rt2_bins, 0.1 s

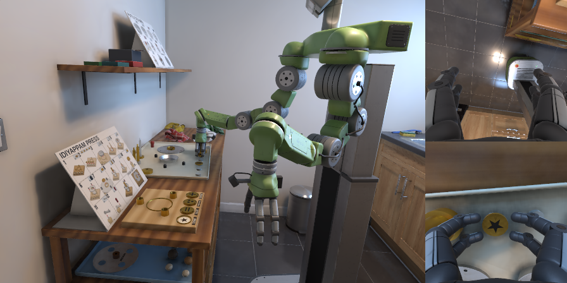R 470 -552 864, 0 0 -100, 16 99 0, 46, tips 18 -31 130, 18 31 130, -18 30 130, -18 -31 131. L 357 391 988, 0 0 -100, 0 -100 0, 126, tips 18 74 147, 18 -74 147, -18 -74 147, -18 74 147. Base. Camera 552 999 1378, -10 -96 -26, -100 9 4

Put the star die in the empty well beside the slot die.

0 128 128 128 128 128 128 164 128 129 128 128 126 128 128 126 128 128 130 128 128 128 128 128 128 128 0 128 128 128 128 128 128 128 128 128 128 128 128 128 128 128
